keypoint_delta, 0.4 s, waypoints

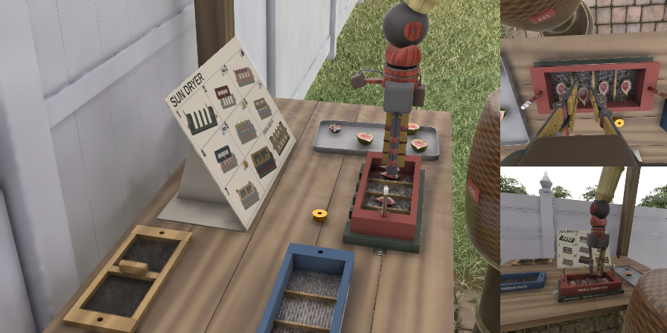R 276 576 1103, 0 100 0, -27 0 -96, 26. Camera 672, -1 47 88, 100 2 0

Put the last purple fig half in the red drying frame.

R498536504499499495501499504
